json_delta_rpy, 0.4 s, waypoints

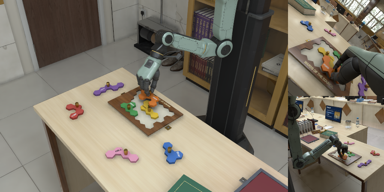R 491 -39 58, 2 0 -100, 99 17 2, 3, tips 19 39 148, 22 69 150, 8 54 76, -14 52 68. Camera 1252 882 940, -49 -62 -60, -78 63 -1

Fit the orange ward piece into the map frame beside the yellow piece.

{"arm": {"position": {"x": 0.6, "y": 0.0, "z": -3.7}, "rotation": {"roll": 0.3, "pitch": -0.1, "yaw": -0.5}, "grip": 0.00, "thumb": {"thumb_x": 1.3, "thumb_y": 12.2, "thumb_z": -3.3}, "index": {"index_x": 2.0, "index_y": -11.9, "index_z": -4.0}, "middle": {"middle_x": -0.1, "middle_y": -0.4, "middle_z": 0.1}, "ring": {"ring_x": 0.0, "ring_y": 0.1, "ring_z": 0.0}}}
